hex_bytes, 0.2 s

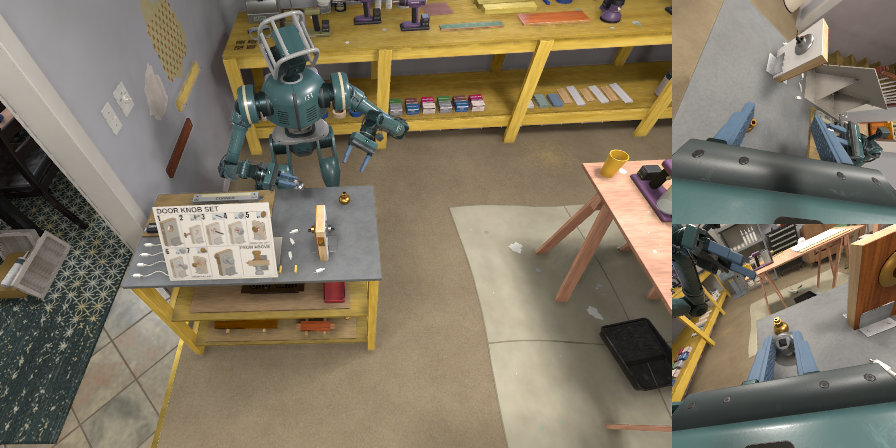R -241 1104 1112, 95 30 -10, -13 11 -98, 24. L 10 1053 1146, -45 56 -70, -80 -60 3, 76. Base. Camera 1258, -5 78 62, 100 6 0

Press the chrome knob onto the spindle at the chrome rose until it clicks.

90C8138A18749B881FFFF8398A97FB75480C64E4F2800800800
